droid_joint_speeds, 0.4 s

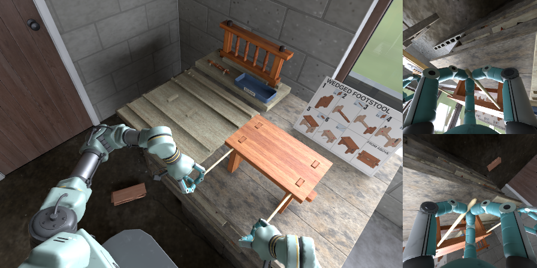R joints 77 50 -64 122 -116 94 134, 444 -130 990, 13 46 -88, 0 89 47, 5, tips 0 -14 132, 9 6 131, -6 5 132. L joints 67 46 -51 126 -128 105 132, 444 126 987, 20 -46 -87, 2 89 -46, 8, tips 0 13 132, 10 -6 132, -10 -6 132. Torso joints 336. Base. Camera 155 -166 1790, 46 43 -78, 70 -71 2

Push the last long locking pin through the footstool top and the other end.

[0.03, -0.06, -0.03, -0.19, 0.02, 0.01, -0.14, 1.00, 0.000, 0.000, 0.000, 0.000, 0.000, 0.000, 0.000, 0.000, 0.000, 0.05, -0.05, -0.05, -0.18, 0.00, 0.00, -0.12, 1.00, 0.000, 0.000, 0.000, 0.000, 0.000, 0.000, 0.000, 0.000, 0.000, 0.000, 0.000, 0.000, 0.000]
